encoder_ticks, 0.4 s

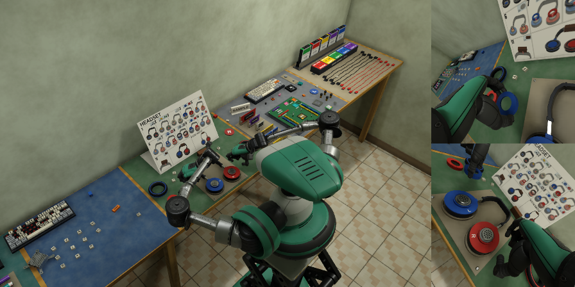R joints 117 65 -116 127 62 -50 49, 475 -153 59, 1 0 -100, 91 41 1, 28, tips 16 17 107, 16 77 108, 7 44 74, -10 40 66, -21 39 60. L joints 96 30 -89 100 52 -103 110, 549 102 74, 1 -1 -100, -73 -68 0, 51, tips 15 -13 125, 24 -79 125, 6 -78 125, -10 -42 56, -22 -42 51. Torso joints 221. Base. Camera -373 787 1426, 53 -49 -70, -68 -73 0
3377,2787,731,3493,2755,1480,2609,28,16,17,107,16,77,108,7,44,74,-10,40,66,-21,39,60,3136,2386,1032,3185,2643,876,3294,51,15,-13,125,24,-79,125,6,-78,125,-10,-42,56,-22,-42,51,221,0,0,2048

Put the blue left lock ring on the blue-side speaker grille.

3398,2905,714,3408,3077,1547,2046,28,16,17,107,16,77,108,7,44,74,-10,40,66,-21,39,60,3254,2186,919,3085,2961,728,3791,37,16,-26,123,24,-72,124,6,-72,124,-10,-42,56,-21,-42,51,221,0,0,2048
